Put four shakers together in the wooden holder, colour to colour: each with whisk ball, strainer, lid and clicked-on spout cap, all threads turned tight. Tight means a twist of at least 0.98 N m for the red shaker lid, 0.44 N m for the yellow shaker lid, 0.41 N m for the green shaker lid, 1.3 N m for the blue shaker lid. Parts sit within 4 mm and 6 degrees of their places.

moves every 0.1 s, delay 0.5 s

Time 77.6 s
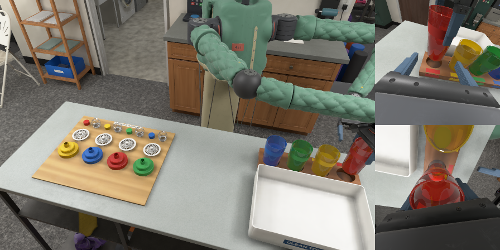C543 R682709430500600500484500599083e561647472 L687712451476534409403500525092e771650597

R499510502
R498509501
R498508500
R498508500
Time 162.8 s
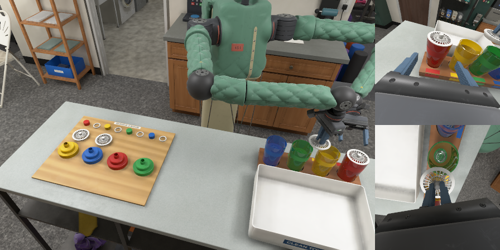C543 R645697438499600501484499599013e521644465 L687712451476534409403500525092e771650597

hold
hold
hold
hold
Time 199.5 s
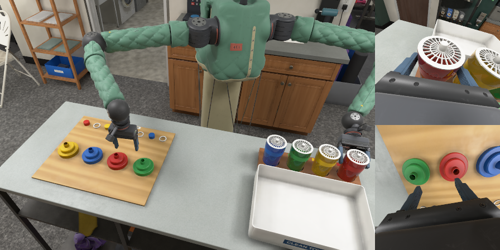C543 R432723451501600500401501516082e387652570 L680720427476534409403500525092e764655571

hold
hold
R501498501500499500500
R501499501
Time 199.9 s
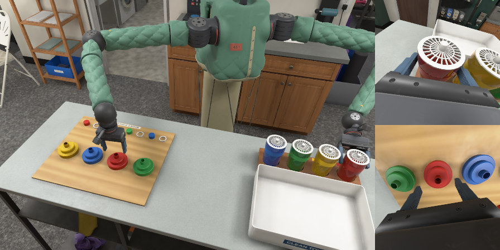C543 R423727451500600500401500515082e386652571 L680720427476534409403500525092e764655571

R501506501
R501515502
R500523502
R500524501
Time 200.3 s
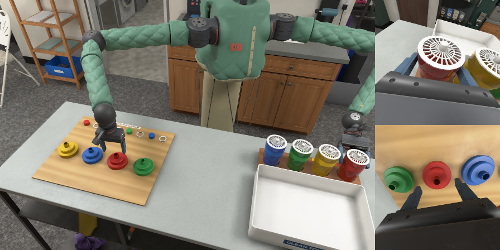C543 R422727451500600500401500515082e386652571 L680720427476534409403500525092e764655571

R500519501
R501513501
R501505501
R501500502
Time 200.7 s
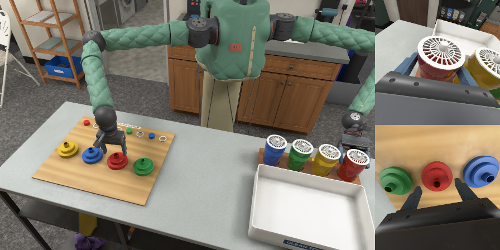C543 R423734451500600500401500515082e387652570 L680720427476534409403500525092e764655571

hold
R501498501500500500460
R500498501500500500460
R500498501500500500460
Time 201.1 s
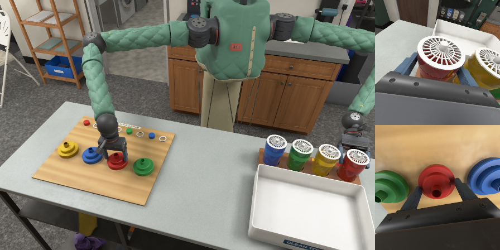C543 R422741451500600500401500515082e387653569 L680720427476534409403500525092e764655571

R501498501499500500460
R501498501499500500490
R501498502500500500490
R501493502500500500490
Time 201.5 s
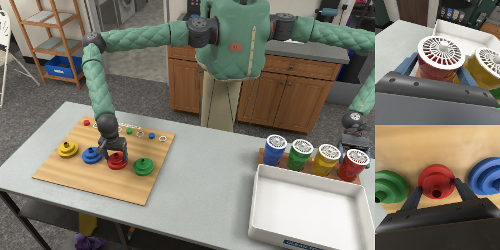C543 R422741451500600500401500515074e387653569 L680720427476534409403500525092e764655571

R501483501
R506471500
R514460500
R524457499
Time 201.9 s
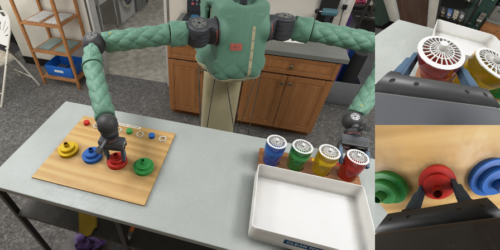C543 R422741451500600500401500515065e387653569 L680720427476534409403500525092e764655571

R534460498500498500500
R543467498501496500500
R547475497501495500500
R551481496500495500500e509501469 Le499501494
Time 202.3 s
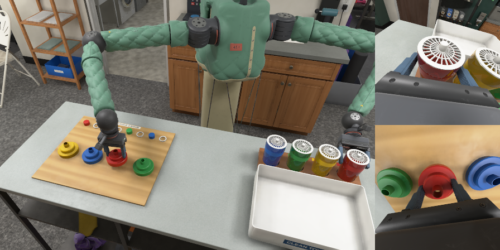C543 R425730451500600500401500515065e387652570 L680720427476534409403500525092e764655571

R551486497500494500500e510499467 Le499501495
R553488497500494500500
R553491498500494500500
R553491497500494500500
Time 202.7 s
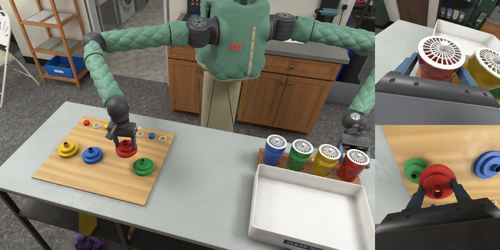C543 R442716449500600500400500510065e388653564 L680720427476534409403500525092e764655571

R552491497500494499500
R553492497500494499500e519500459
R553492497500494500500
R553491497500494500500
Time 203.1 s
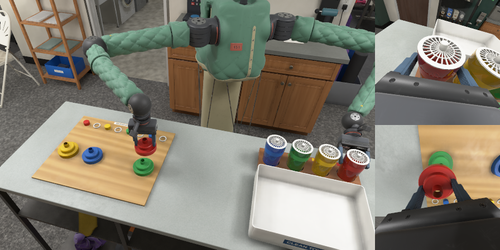C543 R465711447499600500400499501065e392653551 L680720427476534409403500525092e764655571

R553491497500494500500
R552492497499494500500
R551492497499494499500e528499460
R551491497500494499500e532497459
